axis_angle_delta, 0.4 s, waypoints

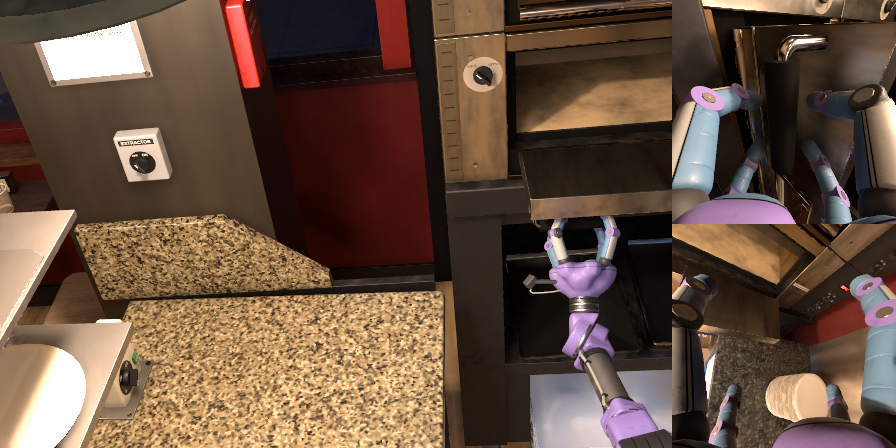R 465 -696 1531, 59 -61 -52, -74 -67 -5, 195, tips 0 -110 179, 109 0 179, 0 109 179, -109 0 179. L 908 1 1152, 75 -32 59, -13 79 60, 80, tips 0 50 179, 50 0 179, 0 -49 179, -50 0 179. Camera -387 718 2303, 79 -12 -61, -25 -96 -14

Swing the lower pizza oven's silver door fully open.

right position: 0.0 0.0 0.0
left position: -1.6 0.8 -1.4; rotation: -0.23 -0.86 0.45 0.4; gripper: 8.1; thumb: 0.0 -0.1 0.0; index: 0.0 0.0 0.0; middle: 0.0 0.0 0.0; ring: 0.0 0.0 0.0
